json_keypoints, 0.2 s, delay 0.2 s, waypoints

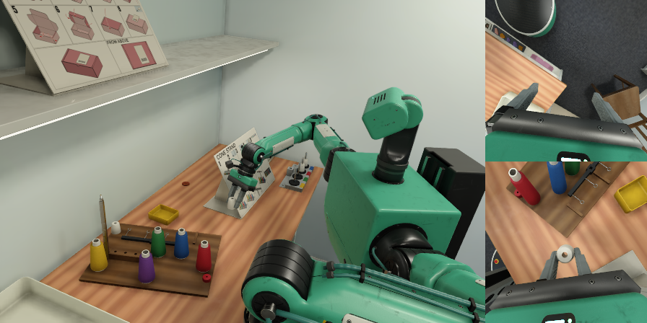R 421 -372 144, 32 27 -91, 65 -76 0, 32. L 433 488 385, 0 0 -100, 0 100 0, 110. Base. Camera 515 779 881, -9 -90 -43, -99 6 8
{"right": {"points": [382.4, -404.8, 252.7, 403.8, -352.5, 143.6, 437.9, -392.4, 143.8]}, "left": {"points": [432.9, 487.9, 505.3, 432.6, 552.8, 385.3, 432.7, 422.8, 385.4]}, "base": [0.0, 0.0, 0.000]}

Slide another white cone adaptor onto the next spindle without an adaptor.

{"right": {"points": [298.4, -462.4, 264.0, 322.1, -414.6, 154.4, 349.9, -447.1, 154.6]}, "left": {"points": [433.1, 488.2, 505.0, 433.0, 553.2, 385.0, 433.0, 423.2, 385.0]}, "base": [0.2, -0.6, 0.001]}
